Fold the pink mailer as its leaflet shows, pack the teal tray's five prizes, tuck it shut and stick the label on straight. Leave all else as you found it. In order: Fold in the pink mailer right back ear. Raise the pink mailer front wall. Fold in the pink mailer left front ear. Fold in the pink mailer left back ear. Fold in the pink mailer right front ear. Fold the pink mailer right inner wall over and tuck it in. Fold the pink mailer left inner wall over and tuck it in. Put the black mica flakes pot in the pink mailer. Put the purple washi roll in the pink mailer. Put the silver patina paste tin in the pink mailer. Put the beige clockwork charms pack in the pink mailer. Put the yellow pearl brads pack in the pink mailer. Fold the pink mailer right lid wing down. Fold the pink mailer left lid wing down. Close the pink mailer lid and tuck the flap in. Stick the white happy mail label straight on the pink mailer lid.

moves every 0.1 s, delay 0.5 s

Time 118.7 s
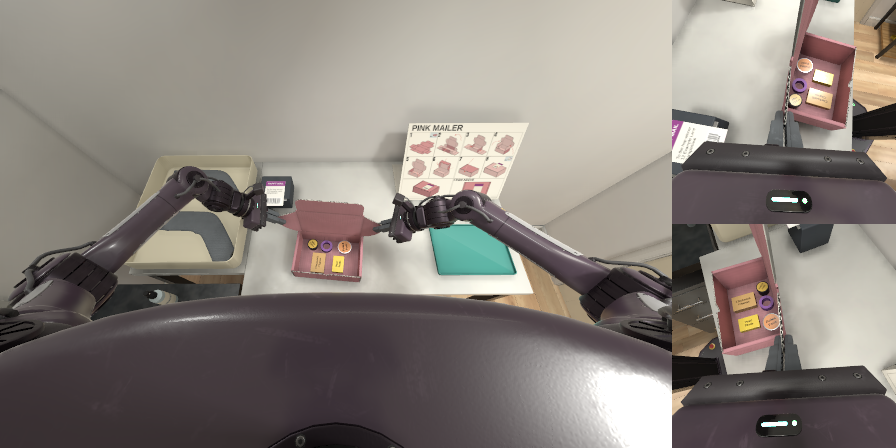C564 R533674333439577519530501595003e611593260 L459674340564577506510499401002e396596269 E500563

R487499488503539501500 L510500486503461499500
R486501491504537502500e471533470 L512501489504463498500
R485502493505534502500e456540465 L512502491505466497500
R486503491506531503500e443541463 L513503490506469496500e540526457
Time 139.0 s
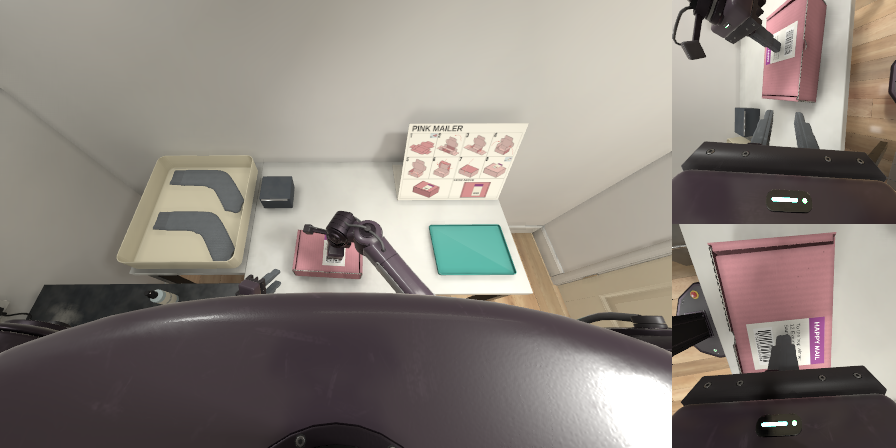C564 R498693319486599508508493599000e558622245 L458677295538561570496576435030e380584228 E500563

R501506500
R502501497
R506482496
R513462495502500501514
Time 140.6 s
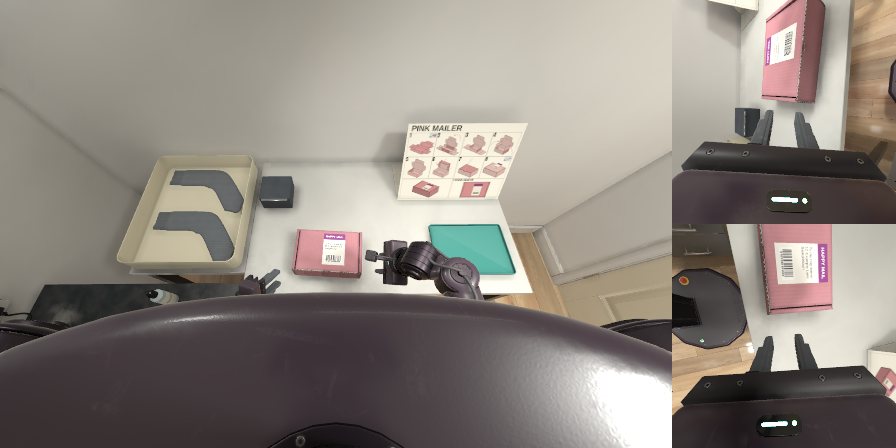C563 R535674303476593527507474596030e572614207 L458677296538561570496576436030e379584229 E500563

hold
R501500498 L501500498
R502500498
L501500499
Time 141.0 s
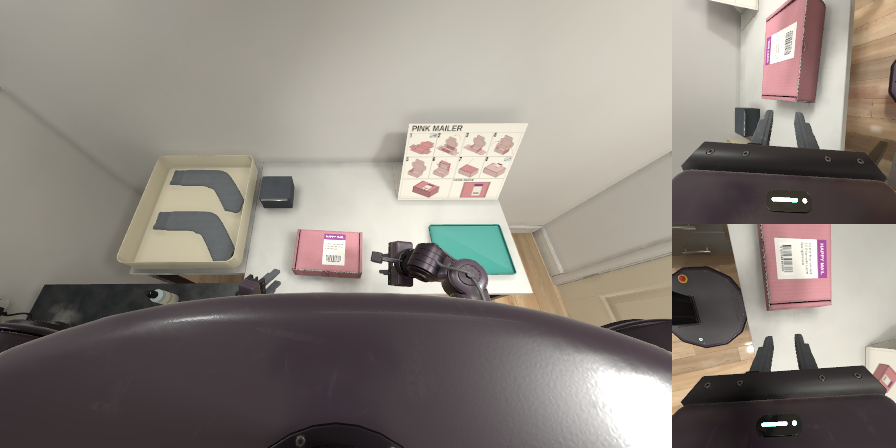C563 R536674303476593527507474596030e573614207 L458677296538561570496576435030e379584228 E500563

hold
R500500499
hold
hold
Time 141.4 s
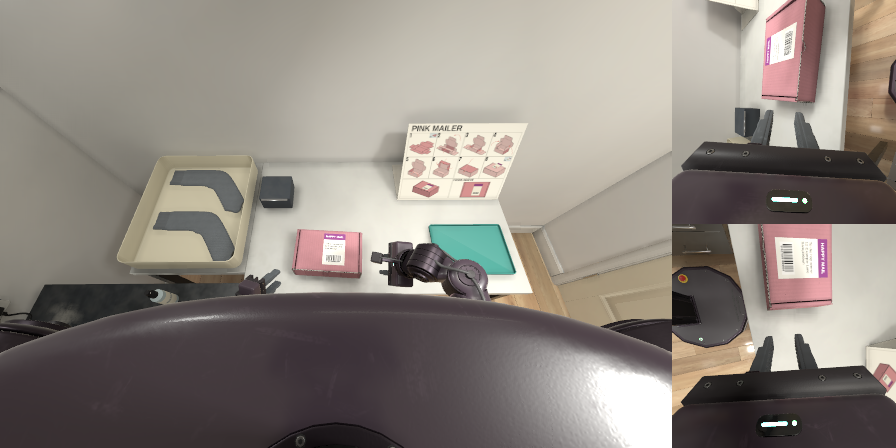C563 R536674303476593527507474596030e573614207 L458677296538561570496576436030e379584229 E500563

hold
hold
hold
hold
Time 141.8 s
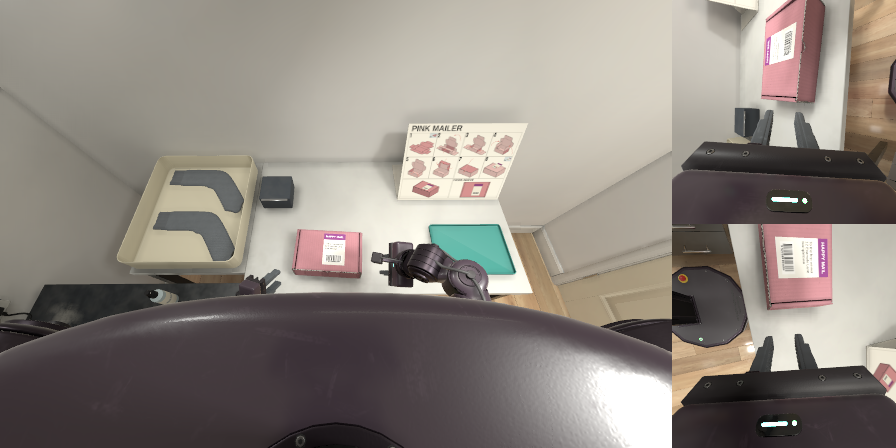C563 R536674303476593527507474596030e573614206 L458677295538561570496576436030e379584229 E500563

hold
hold
hold
hold
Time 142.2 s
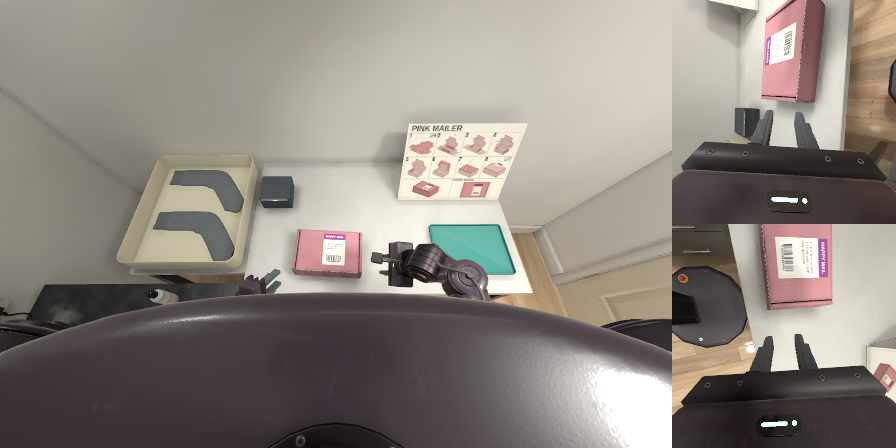C563 R536674303476593527507474596030e573614207 L458677296538561570496576436030e379584229 E500563

done
